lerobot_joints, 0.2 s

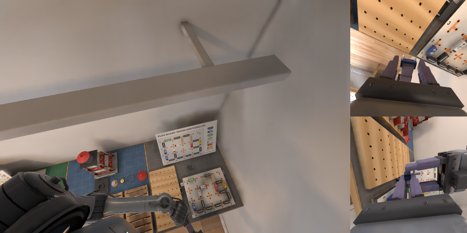R joints -35 21 -14 75 -49 27 58, 118 -95 113, 39 87 -29, 12 26 96, 15. L joints -12 9 -54 94 -29 -68 -33, 123 -83 119, -12 -27 -96, 91 -41 0, 52. Torso joints 786. Base. Camera 216 35 1020, 42 26 -87, 54 -84 0
{"right_j1.pos": -34.5, "right_j2.pos": 21.2, "right_j3.pos": -14.3, "right_j4.pos": 75.3, "right_j5.pos": -49.3, "right_j6.pos": 27.5, "right_j7.pos": 58.0, "right_grip.pos": 16, "left_j1.pos": -11.9, "left_j2.pos": 9.1, "left_j3.pos": -54.2, "left_j4.pos": 93.5, "left_j5.pos": -28.7, "left_j6.pos": -68.2, "left_j7.pos": -32.5, "left_grip.pos": 55, "t1.pos": 786.3, "forward.pos": 0.0, "left.pos": 0.0, "turn_left.pos": 0.0}

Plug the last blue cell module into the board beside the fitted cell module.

{"right_j1.pos": -34.7, "right_j2.pos": 21.3, "right_j3.pos": -14.1, "right_j4.pos": 75.6, "right_j5.pos": -49.4, "right_j6.pos": 27.5, "right_j7.pos": 58.1, "right_grip.pos": 0, "left_j1.pos": -12.1, "left_j2.pos": 9.2, "left_j3.pos": -53.9, "left_j4.pos": 93.9, "left_j5.pos": -28.9, "left_j6.pos": -68.4, "left_j7.pos": -32.5, "left_grip.pos": 55, "t1.pos": 786.4, "forward.pos": 0.0, "left.pos": 0.3, "turn_left.pos": 0.0}
